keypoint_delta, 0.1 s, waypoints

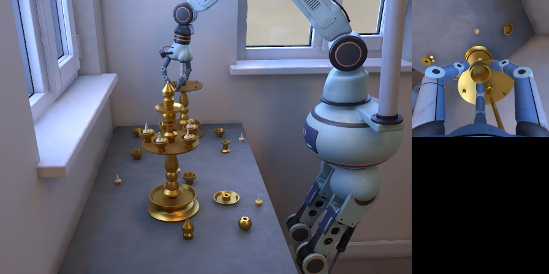R -111 412 1499, -16 99 3, -31 -8 95, 45, tips 0 -31 146, 26 15 146, -27 15 146. Base. Camera 648, 0 39 92, 100 1 0

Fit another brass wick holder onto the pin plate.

R501499500500502497497499505t500499500i502501500m499500500 B500500500
